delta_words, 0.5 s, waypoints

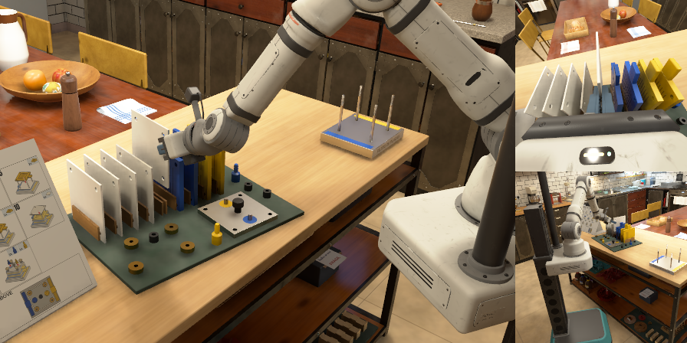R -165 598 1186, -59 51 62, 74 3 68, 3. Base. Camera 775, 3 48 88, 100 -5 0

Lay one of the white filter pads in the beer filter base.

R right 17 up 110 away 46 tipnear 12 tipleft 7 close 3 B500500500
